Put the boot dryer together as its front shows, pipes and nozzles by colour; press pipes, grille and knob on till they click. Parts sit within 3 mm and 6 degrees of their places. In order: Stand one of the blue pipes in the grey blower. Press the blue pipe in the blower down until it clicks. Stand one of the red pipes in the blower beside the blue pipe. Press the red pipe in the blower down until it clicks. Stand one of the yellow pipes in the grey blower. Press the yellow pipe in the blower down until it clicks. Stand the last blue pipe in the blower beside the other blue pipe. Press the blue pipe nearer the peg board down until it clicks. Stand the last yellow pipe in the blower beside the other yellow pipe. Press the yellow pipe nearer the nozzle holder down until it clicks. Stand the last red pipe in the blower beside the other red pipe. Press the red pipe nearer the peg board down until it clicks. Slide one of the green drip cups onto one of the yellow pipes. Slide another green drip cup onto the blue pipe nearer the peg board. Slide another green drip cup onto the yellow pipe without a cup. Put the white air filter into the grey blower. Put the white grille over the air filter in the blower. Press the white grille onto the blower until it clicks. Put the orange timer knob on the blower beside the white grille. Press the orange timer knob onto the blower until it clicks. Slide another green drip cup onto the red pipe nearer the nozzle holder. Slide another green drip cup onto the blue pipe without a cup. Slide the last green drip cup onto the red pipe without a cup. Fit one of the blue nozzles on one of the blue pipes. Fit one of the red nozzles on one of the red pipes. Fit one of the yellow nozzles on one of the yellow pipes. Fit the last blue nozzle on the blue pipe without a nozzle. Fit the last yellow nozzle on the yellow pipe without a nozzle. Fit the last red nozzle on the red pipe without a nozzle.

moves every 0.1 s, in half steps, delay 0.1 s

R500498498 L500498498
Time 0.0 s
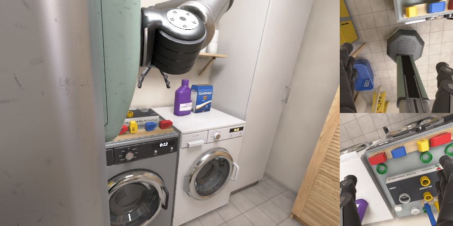C517 R483528458500600500403500477126t500425645i523574647m500574647r477574647e540443412 L389516400500600500597500523126t500576645i523426647m500426647r477426647e331430353

Li500498499r500498499
Li500490495r500490495
Li500486493r500486493
Li500480489r500480489
Li500485491r500485491
Li500487491r500487491
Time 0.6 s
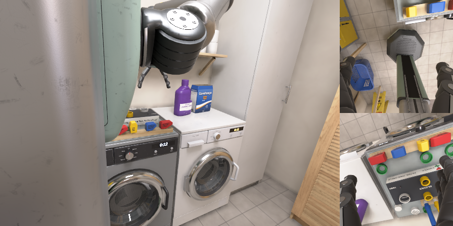C517 R483528458500600499403500477126t500425645i523574647m500574647r477574647e540443412 L389516400500600500597500523126t500576645i523408638m500426647r477408638e331430353

Li500491493r500491493
hold
hold
R510508485e507496493 Lt500496500m500504500
R526524466e524492479 Lt500493500m500507500
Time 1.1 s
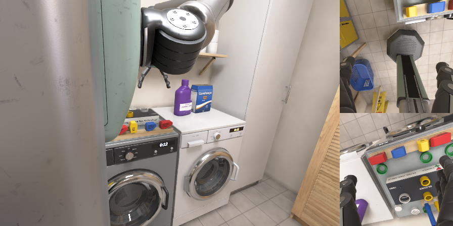C517 R483528457500600499403500477126t500425645i523574647m500574647r477574647e540443412 L389516400500600500597500523126t500575645i523398630m500426647r477398630e331430353

R538536449e537492471 Lt500490500m500510500
R546542442e547506471 Lt500489500m500510500
R548546441 Lt500491500m500510500
R548548441 L500500498t500492500m500511500
R548546441e549522473 Lt500494500m500511500
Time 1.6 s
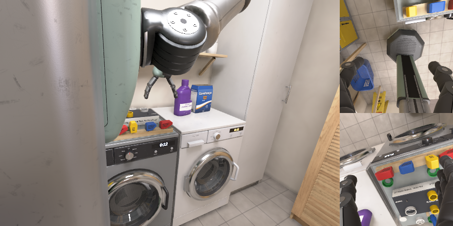C517 R494539444500600500403500477126t500425645i523574647m500574647r477574647e551443405 L389516400500600500597500523103t500562646i523398630m500441647r477398630e331430353

R546546440e545518471 Lt500494499m500511499
R544546440 Lt500494499m500511500
R546546439 Lt500493499m500511500
R548546439 Lt500492499m500511500
R548546441e542538464 Lt500491500m500512500
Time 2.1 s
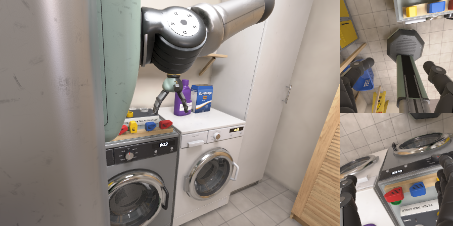C517 R506552428500600500403500477126t500425645i523574647m500574647r477574647e566452396 L389516400500600500597500523077t500553645i523398630m500458647r477398630e331430353

R545542444e539534462 Lt500491500m500505500
R540538450500500498500e532528465 Lt500491500m500505500
R526526462e522518475 Lt500491500
R511510482e506502491 Lt500491500
Lt500496500m500508499
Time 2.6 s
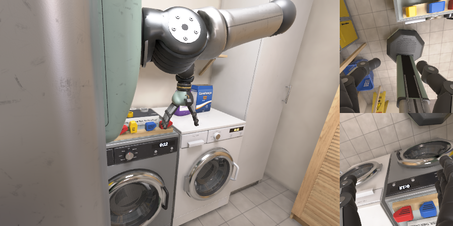C517 R516562416500600500403500477126t500425645i523574647m500574647r477574647e577461386 L390516400500600500597500523055t500540645i523398630m500467647r477398630e331430353

Lt500482497i500502501m500529491r500502501
Lt500498500i500499499m500499500r500499499
Lt500497500m500496501
Lt500503501i500497497m500484504r500497497
R499496494 L499498494i500496497r500496496
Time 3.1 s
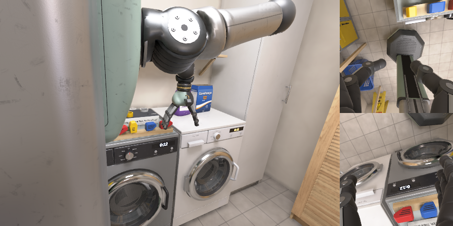C517 R516562416500600500403500477126t500425645i523574647m500574647r477574647e576461386 L389516400500600500597500523040t500532644i523400632m500474646r477400632e331430353

L499498494
Lm500498500r500497498
L499498496i500499499
Lr500497497
R500496498 Lr500498498
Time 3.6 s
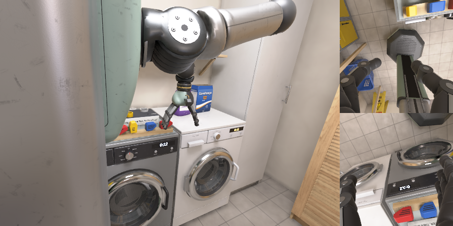C517 R516562415500600500403500477126t500425645i523574647m500574647r477574647e576461386 L389516399500600500597500523048t500533645i523397629m500468647r477398630e331430352

R500486498e500486502 L498488498r500499499e500488502
R498470498e497470504 L498470498e500470502
R498456498e498456502 L498456498e502458502
R499450496e498454500 L499452496e502456500
R499452496e498456500 L499454496e502458500
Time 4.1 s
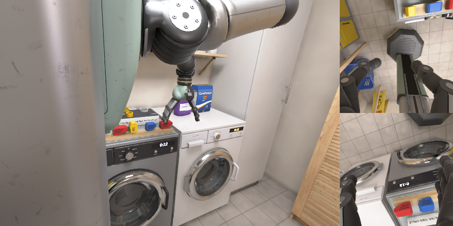C517 R516555415500600500403500477126t500425645i523574647m500574647r477574647e577456386 L389509399500600500597500523048t500533645i523397629m500468647r477397629e331425352

R498462498e497460504 L498462498e499462504
R500478498e497470506 L498478498e499474506
hold
R500500498
hold
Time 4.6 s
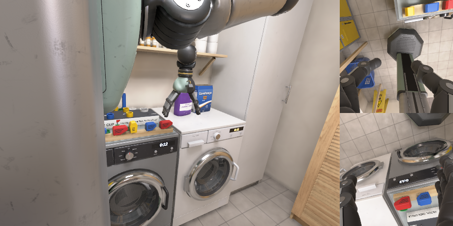C517 R516548415500600500403500477126t500425645i523574647m500574647r477574647e576447386 L389503399500600500597500523048t500533645i523397629m500468647r477397629e331416352

hold
hold
B500498501
B501494502
B502487505
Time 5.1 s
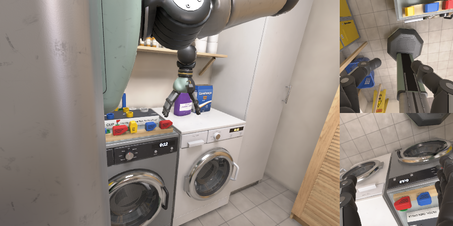C517 R516548415500600500403500477126t500425645i523574647m500574647r477574647e577448386 L389503399500600500597500523048t500533645i523397629m500468647r477397629e331417352

B504480507
B505473510
B506467512
B506462514
B507457516
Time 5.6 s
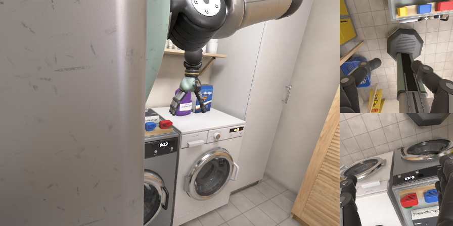C517 R525548424500600500404500474126t500425645i523574647m500574647r477574647e585447395 L399503403500600500597500526048t500533645i523397629m500468647r477397629e341417353

B509452518
L502498498 B510447520
R502500500 B510444521
B511440522
B512438523
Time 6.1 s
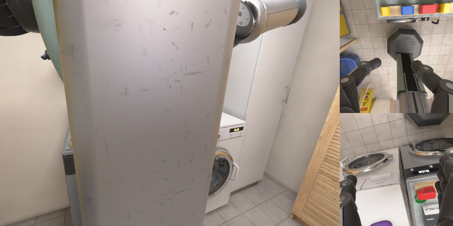C517 R543548441500600500406500467126t500425645i523574647m500574647r477574647e604447416 L419503411500600500594500533048t500533645i523397629m500468647r477397629e364417357

B512434525
B512433525
B512432525
B513432525
B513433526
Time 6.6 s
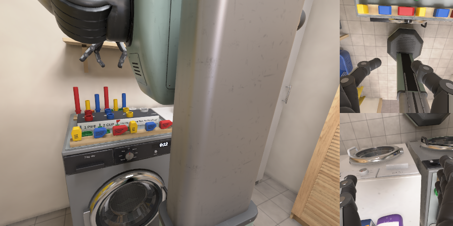C517 R565548464500600500409500458126t500425645i523574647m500574647r477574647e628447445 L444503423500600500591500542048t500533645i523397629m500468647r477397629e394417365

B513433525
B512434525
B511437524
B511440523
B511443521
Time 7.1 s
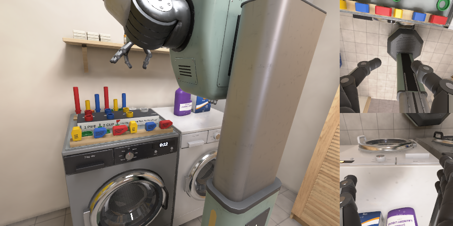C517 R584548490500600500414500450126t500425645i523574647m500574647r477574647e648447477 L467503438500600500586500550048t500533645i523397629m500468647r477397629e423417375

B510446520
B509451518
B508457516
B507461514
B505467513
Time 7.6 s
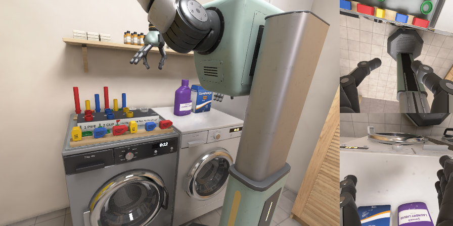C517 R596548511500600499417500444126t500425645i523574647m500574647r477574647e661447503 L484503450500600500583500556048t500533645i523397629m500468647r477397629e444417384

B504473510
B504479508
B503486505
B501492503
hold
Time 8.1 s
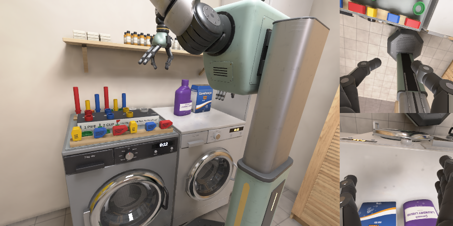C517 R601548520500600500419500441126t500425645i523574647m500574647r477574647e667447516 L491502456500600500581500559048t500533645i523397629m500468647r477397629e455417390

hold
hold
hold
hold
L482506524504498505500
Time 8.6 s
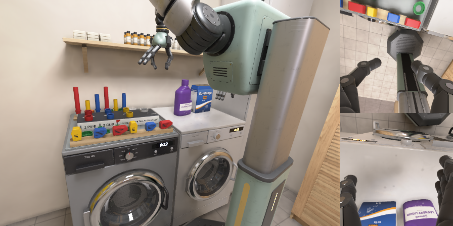C517 R601548520500600500419500441126t500425645i523574647m500574647r477574647e668447516 L490503456500600500581500559048t500533645i523397629m500468647r477397629e455417390

L460516548507494511500
L449528563510492514500
L445538569512492515500e505508553
L441544572513492517500
L441546572513490517500
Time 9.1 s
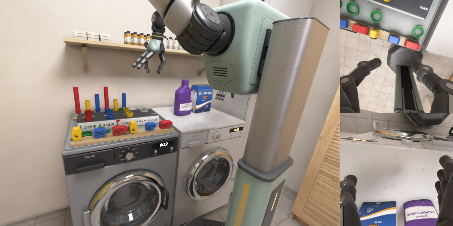C517 R601548520500600500419500441126t500425645i523574647m500574647r477574647e668447516 L479510471489599507577504564048t500533645i523397629m500468647r477397629e456418399

L444546571514492516500
L444546571514492516500
L442544570515492517500
L441544572517492515500e505528553
L441544572517492515500e508530552
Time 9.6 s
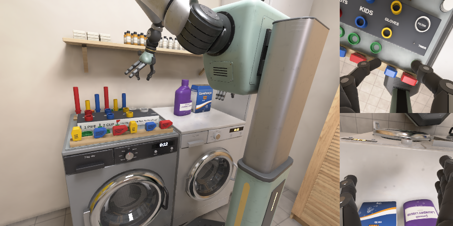C517 R601548520500600500419500441126t500425645i523574647m500574647r477574647e668447516 L463522492474595517571507570048t500533645i523397629m500468647r477397629e456425415

L441542572518492516500e505538553
L443542573518492516500e492562551
L441542572517492515500e482580548
L439544571517492515500e492574547
L438544572518492516500
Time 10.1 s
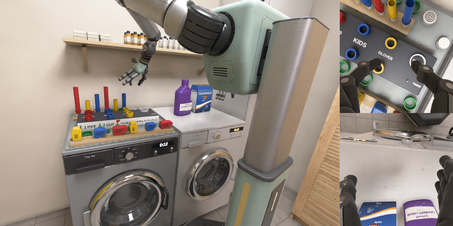C517 R601548520500600500419500441126t500425645i523574647m500574647r477574647e668448516 L446534513460588527564506576048t500533645i523397629m500468647r477397629e455438428

L441542572518494516500
L443542573518494516500e507572545
L441544572517494515500e510578541
L440548569518494513500
L450546561516496512500e518578539
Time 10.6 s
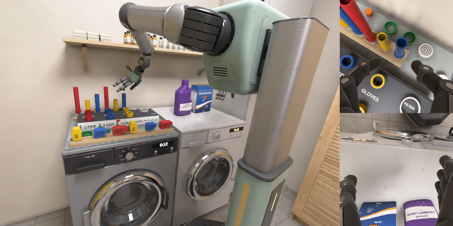C517 R601548520500600500419500441126t500425645i523574647m500574647r477574647e668448516 L430546533447577536559503581048t500533645i523397629m500468647r477397629e458455440

L460542548513496510500e517576529
L477526526508498505500e513544520
L492506505505500503500e506512509
Le502502504
hold
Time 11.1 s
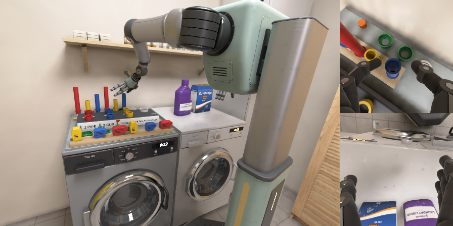C517 R601548520500600500419500441126t500425645i523574647m500574647r477574647e668447516 L423554542442571540557501582048t500533645i523397629m500468647r477397629e461468446

hold
hold
R499498497 L498500499
L498500499
hold
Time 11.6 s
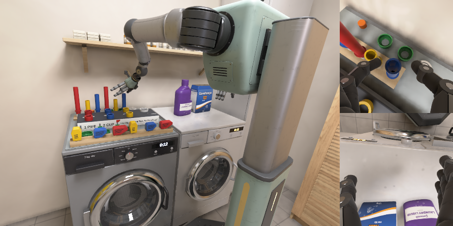C517 R601548520500600500419500441126t500425645i523574647m500574647r477574647e668447516 L423554542442571540557500582048t500533645i523397629m500468647r477397629e461468446

hold
L499510494t500498500m500502500
L498520492500498500500t500495500m500505500
L498524492m500505500
L498522492t500495500m500505500
L498520492t500495500m500505500
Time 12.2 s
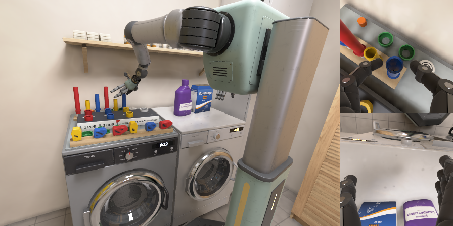C517 R601548520500600500419500441126t500425645i523574647m500574647r477574647e668447516 L422558542441571539556500583041t500530645i523397629m500471647r477397629e461470447

L499514494t500495500m500505500
L499510497t500495500m500505500
L500506496t500495500m500505500
Lt500495500m500505500
Lt500495500m500505500
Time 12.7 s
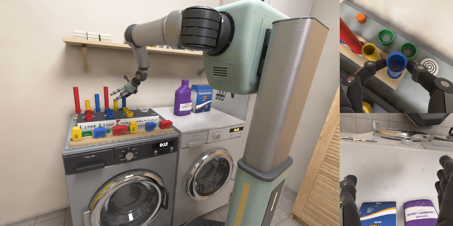C517 R601548520500600500419500441126t500425645i523574647m500574647r477574647e668447516 L422562541441571539556500583028t500524645i523397629m500478647r477397629e461473447

Lt500495498m500508497
Lt500484494i500505504m500525489r500505504
L499500497t500474487i500506505m500539477r500506505
L499498497t500471485i500506505m500542474r500506505
L499494497t500471485i500506505m500542474r500506505
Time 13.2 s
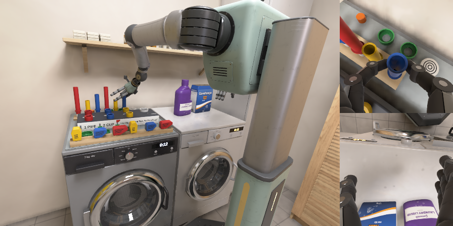C517 R601548520500600500419500441126t500425645i523574647m500574647r477574647e668447516 L422562541441571539556500583020t500520644i523402633m500482646r477402633e461473447

L500486496i500506505r500506505
L500478496t500472486i500507505r500507505
L499470497i500507504r500507504
L499460497i500504503r500506504
L500454496i500505503r500506504
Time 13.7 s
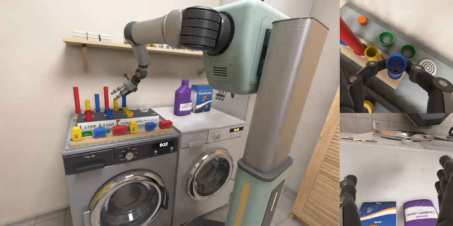C517 R601548520500600500419500441126t500425645i523574647m500574647r477574647e668447516 L422557541441571539556500583020t500519644i523412640m500482646r477412640e461471446

L500454481i500505503r500506504
L497454463501504498500i500502501r500503502
L493458436501508498500i500502501
L492466415498512499500
L492474403498514499500i500502501r500498499
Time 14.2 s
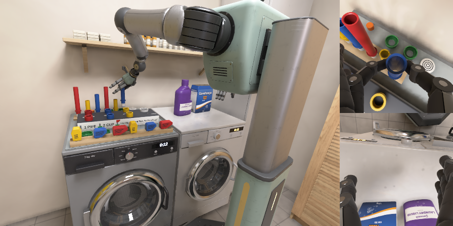C517 R601548520500600500419500441126t500425645i523574647m500574647r477574647e668447516 L421546532443571542559500580020t500519644i523415642m500482646r477416643e454460437

L493480401499514497500e443484396
L493484401501514498500e445500388
L494488404500514500500i500502501r500497498e456504390
L495488410500512500500e467504394
L495490417500512500500e472520398
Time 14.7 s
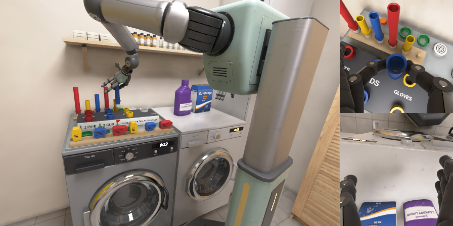C517 R601548520500600500419500441126t500425645i523574647m500574647r477574647e668448516 L420541506450571549570500572020t500519644i523417643m500482646r477413641e439455408

L496492431500510500500e481522410
L497496444500508500500i500501500r500501500
L498498461500506500500
L500502474i500502501r500502501
L500500488i500503501r500505502
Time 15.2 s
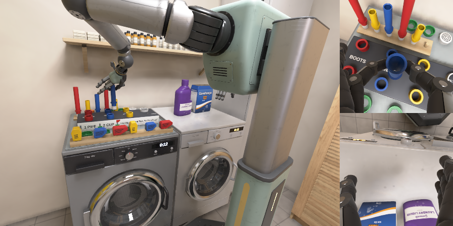C517 R601548520500600500419500441126t500425645i523574647m500574647r477574647e668447516 L419540491453571553575500566020t500519644i523419644m500482646r477413641e434459385

hold
L501498498r500505502
Lr500505502
hold
hold
hold
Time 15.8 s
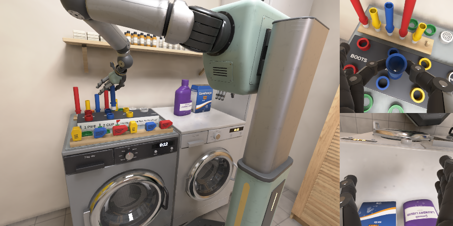C517 R601548520500600500419500441126t500425645i523574647m500574647r477574647e668447516 L418540490453571553575500566020t500519644i523422645m500482646r477421644e434459384

hold
L502498497
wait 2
L501496498
L501498491
L499500478
L497502470499502502500
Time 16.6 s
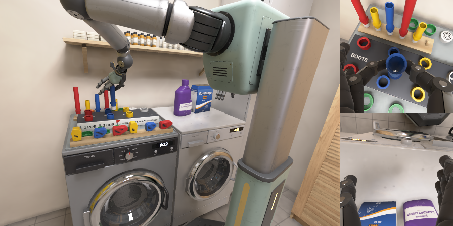C517 R601548520500600500419500441126t500425645i523574647m500574647r477574647e668447516 L418540488453571553575500566020t500519644i523422645m500482646r477422645e434460382

L497500467
L497500470
L500502474
L499502478e499514483
L497502482499500502500e500518481
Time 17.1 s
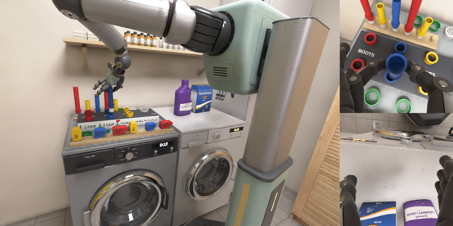C517 R601548520500600500419500441126t500425645i523574647m500574647r477574647e668447516 L418541482453571553576501565020t500519644i523422645m500482646r477422645e434461375

L500502486e499512490
L500502488e500508493
L501502494
L502508497
L501514498
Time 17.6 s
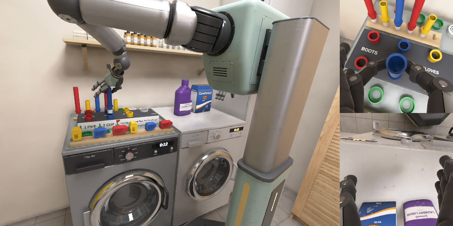C517 R601548520500600500419500441126t500425645i523574647m500574647r477574647e668447516 L417542479453571553576502565020t500519644i523422645m500482646r477422645e434465371

L501518498
L501514498
hold
L502500497
hold
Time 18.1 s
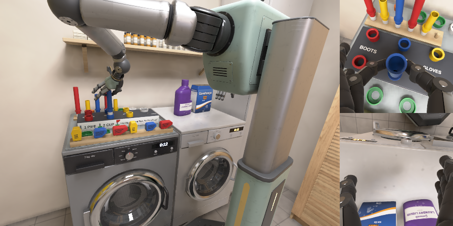C517 R601548520500600500419500441126t500425645i523574647m500574647r477574647e668447516 L417546479453571553576502565020t500519644i523422645m500482646r477422645e434466372

hold
L500506500493500493500t500485495m500524490
L499512502483500485500t500501500m500501500
L499510502480500483500m500500501
L500508500480500483500m500500499
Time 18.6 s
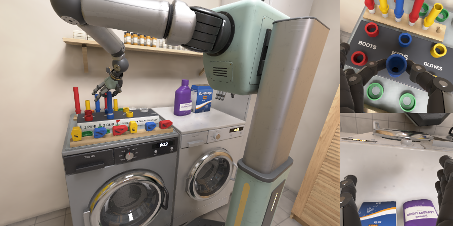C517 R601548520500600500419500441126t500425645i523574647m500574647r477574647e668447516 L417548479458578547576502565023t500521644i523422645m500480646r477422645e434465375

L500504500481498481500t500500499m500500499
L497500501481498481500t500501500i500498499m500500499r500498499
L496510502478500482500t500505500i500497499m500495500r500497499
L496526507478500482500t500511501i500488493m500490500r500487493
L494542510480500483500t500513501i500484491m500488501r500483490
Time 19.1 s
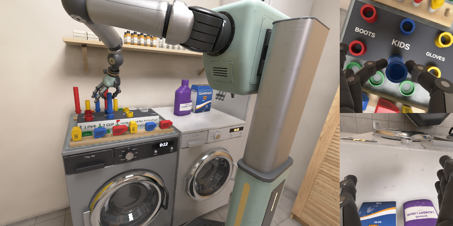C517 R601548520500600500419500441126t500425645i523574647m500574647r477574647e668447516 L417551480473591531576501565029t500524644i523420644m500477646r477419644e434461386

L491548511481500481500t500514501i500484490m500488501r500484490
L491546511481500481500i500487491m500491500r500488491e512510576
L493538507482500484500i500492493r500493494
L498530503489500491500i500495495r500495496
L501530498i500497497
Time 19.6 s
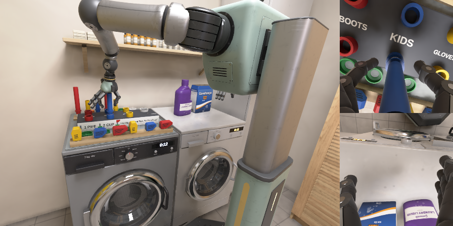C517 R601548520500600500419500441126t500425645i523574647m500574647r477574647e668448516 L415563483488598514576500566058t500539645i523400631m500463647r477400631e436463404

L500528496
L500528496
L499536494
L498544496
hold
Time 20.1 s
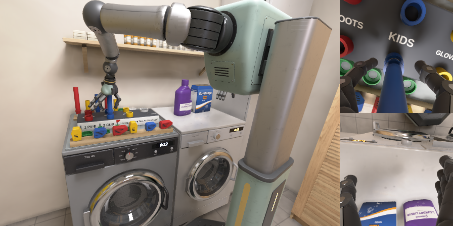C517 R602548519500600500419500441126t500425645i523574647m500574647r477574647e668447516 L415566483489598514575499566059t500539645i523398629m500462646r477397629e437466407

hold
hold
hold
L496514495t500498500m500502500
L497484493t500495500m500505500
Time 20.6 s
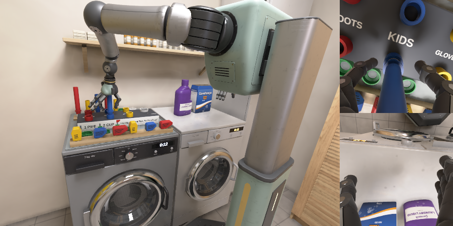C517 R602548520500600500419500441126t500425645i523574647m500574647r477574647e667447517 L416566483490599513575499566059t500539645i523398629m500462646r477397629e437466408

L500454488t500491500m500508500
L510432480t500489500m500511500
L516436475t500488500m500512500
L513454482t500488500m500512500
L505474492t500487500m500512500
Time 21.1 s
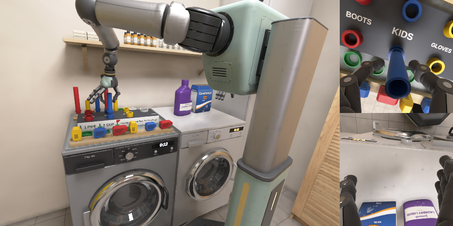C517 R601548520500600500419500441126t500425645i523574647m500574647r477574647e668448516 L417554479489598514576500566035t500527645i523398629m500475647r477397629e436460401

L499490497t500494500m500505500
L497494501t500497498i500501502m500503498r500502501
L498490499i500503503m500503498r500504503
L499484497t500497498i500505504r500504504
L503480495t500495499i500506505m500505499r500506505
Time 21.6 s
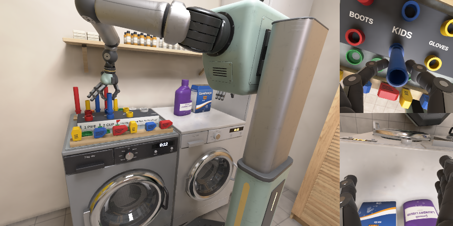C517 R601548520500600500419500441126t500425645i523574647m500574647r477574647e668448516 L417551479489598513576500566024t500523645i523399631m500481646r477400632e436459400

Lt500494499i500506505r500506505
L502494497i500506504
Li500505503
Li500503502
Lt500496499m500504499
L500498496500498500500t500499500i500499500m500501500
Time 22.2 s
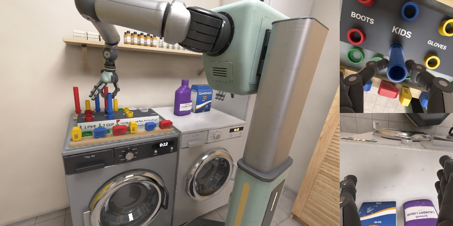C517 R601548520500600500419500441126t500425645i523574647m500574647r477574647e668448516 L417549479489598513576500566024t500522645i523408637m500481646r477407637e436458399

Lt500501500i500499499m500499500
hold
L501498498500502500500t500501500m500499500
L501494498m500498500
L501488498t500503500m500497500
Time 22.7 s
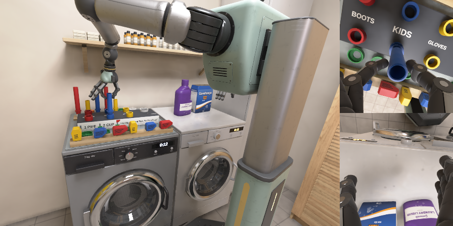C517 R601548520500600500419500441126t500425645i523574647m500574647r477574647e668448516 L417549479489598513575500566027t500524646i523408637m500480647r477407637e436458399

L501472498t500507499i500497498m500493500r500497497
L498456503502500501500t500509499i500494496m500491500r500494495
L485458535511500509500i500493495m500491500r500493494
L471472569518500516500i500494495r500494495
L462488587522500521500i500496496r500496497e509500539
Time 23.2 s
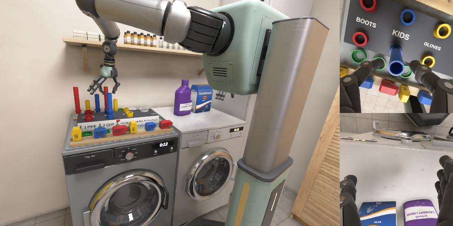C517 R601548520500600500419500441126t500425645i523574647m500574647r477574647e668448516 L415542482486598517576500566043t500532645i523402633m500471647r477402633e437455399

L461496593526500523500i500497497m500499500r500497498
L462494594527500524500
L462490594527500524500
L462490592529500525500
L461492589529500525500
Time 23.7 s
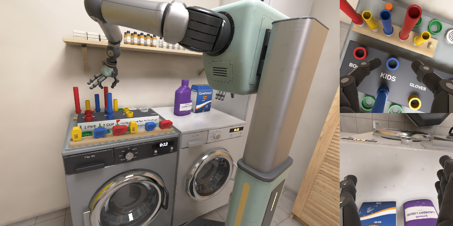C517 R601548520500600500419500441126t500425645i523574647m500574647r477574647e668447516 L404539508467587537576500566048t500534645i523398629m500468647r477397629e439457410

L465504579527500521500
L470516564522500518500
L482514536514500511500
hold
hold
